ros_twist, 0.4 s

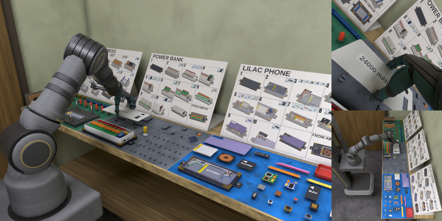R 565 204 67, 1 0 -100, 100 -1 1, 73, tips 13 -3 105, 18 82 105, 4 83 105. Base. Camera -184 -594 494, 74 57 -37, 60 -80 -2

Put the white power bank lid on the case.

twist: {linear: {x: -0.192, y: -0.017, z: -0.029}, angular: {x: 0.01, y: 0.00, z: -0.01}}
gripper: {position: 0.058}
thumb: {thumb_x: 0.000, thumb_y: 0.000, thumb_z: 0.000}
index: {index_x: 0.000, index_y: 0.000, index_z: 0.000}
middle: {middle_x: 0.000, middle_y: 0.000, middle_z: 0.000}
cmd_vel: {linear: {x: 0.000, y: 0.000}, angular: {z: 0.000}}
